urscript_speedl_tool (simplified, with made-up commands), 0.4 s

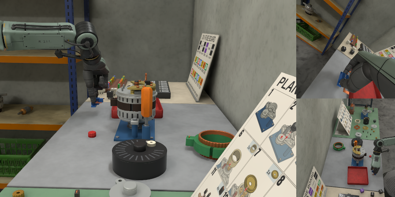R -198 260 1025, 3 100 -1, 9 1 100, 6, tips 20 39 148, 22 75 150, 8 54 76, -14 51 67. Base. Camera 323, 0 25 97, 100 -2 0

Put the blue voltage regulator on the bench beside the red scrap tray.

speedl(in_tool([0.026, 0.028, 0.057, -0.01, -0.01, 0.00]), a=5)
rq_move(255)
set_thumb([0.003, 0.003, 0.000])
set_index([0.000, 0.000, 0.000])
set_middle([0.000, 0.000, 0.000])
set_ring([0.000, 0.000, 0.000])
set_base([0.000, 0.000, 0.000])
